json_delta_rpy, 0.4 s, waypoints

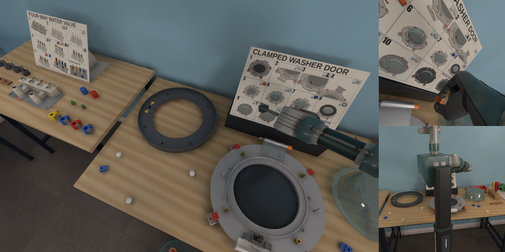R 564 -355 999, 0 -31 -95, 77 -61 20, 5, tips 16 32 124, 16 59 126, 7 45 63, -10 43 56, -22 42 51. Base. Camera 124 3 1598, 56 8 -82, 13 -99 0

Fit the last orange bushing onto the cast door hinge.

{"arm": {"position": {"x": 15.1, "y": 105.1, "z": -56.8}, "rotation": {"roll": -21.2, "pitch": 10.6, "yaw": 10.2}, "grip": 0.00, "thumb": {"thumb_x": 0.9, "thumb_y": 10.1, "thumb_z": -2.7}, "index": {"index_x": 2.1, "index_y": -10.3, "index_z": -3.4}, "middle": {"middle_x": -0.1, "middle_y": -0.5, "middle_z": 0.0}, "ring": {"ring_x": -0.1, "ring_y": 0.3, "ring_z": -0.1}, "little": {"little_x": 0.6, "little_y": -0.4, "little_z": 0.3}}, "base": {"forward": 0.1, "left": 0.1, "turn_left": 0.0}}
